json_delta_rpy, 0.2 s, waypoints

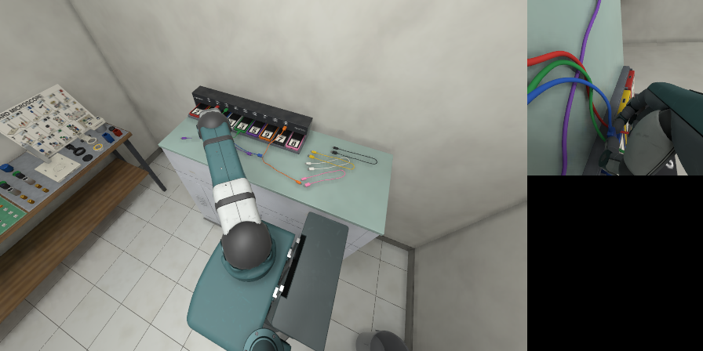R 593 -600 20, -1 -72 -70, 99 -11 10, 2, tips 18 35 106, 19 57 109, 6 45 63. Base. Head -66 55. Camera -30 111 784, 23 -53 -82, -91 -41 0

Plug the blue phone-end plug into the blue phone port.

{"arm": {"position": {"x": -1.8, "y": -1.9, "z": -2.1}, "rotation": {"roll": 0.1, "pitch": -0.2, "yaw": -0.2}, "grip": 0.00, "thumb": {"thumb_x": 2.8, "thumb_y": 21.3, "thumb_z": -12.5}, "index": {"index_x": 3.6, "index_y": -21.2, "index_z": -14.5}, "middle": {"middle_x": 0.0, "middle_y": 0.0, "middle_z": 0.1}}}
